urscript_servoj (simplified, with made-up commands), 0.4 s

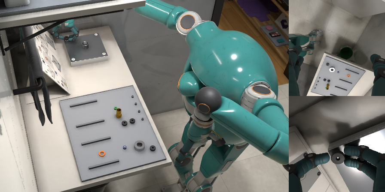R joints 67 80 -63 42 -81 82 2, 461 -666 36, 0 -1 -100, -90 44 0, 24, tips 0 -21 129, 12 20 131, -12 20 131. L joints 112 96 -64 115 -58 110 66, 339 320 320, -1 0 -100, 96 26 -1, 126, tips 0 75 145, 12 -74 147, -12 -74 147. Torso joints 468. Base. Camera 849 885 1350, -33 -59 -74, -90 42 6
right: servoj([1.1687, 1.4009, -1.1078, 0.7250, -1.4110, 1.4318, 0.0417])
right: rq_move(207)
right: set_thumb([0.000, -0.021, 0.129])
right: set_index([0.012, 0.020, 0.131])
right: set_middle([-0.012, 0.020, 0.131])
left: servoj([1.9605, 1.6704, -1.1197, 2.0001, -1.0128, 1.9112, 1.1586])
left: rq_move(0)
left: set_thumb([0.000, 0.075, 0.145])
left: set_index([0.012, -0.074, 0.147])
left: set_middle([-0.012, -0.074, 0.147])
set_torso([0.468])
set_base([0.000, 0.000, 0.0000])

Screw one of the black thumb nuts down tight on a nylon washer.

right: servoj([1.1507, 1.4047, -1.0771, 0.7472, -1.4285, 1.4348, -0.9011])
right: rq_move(208)
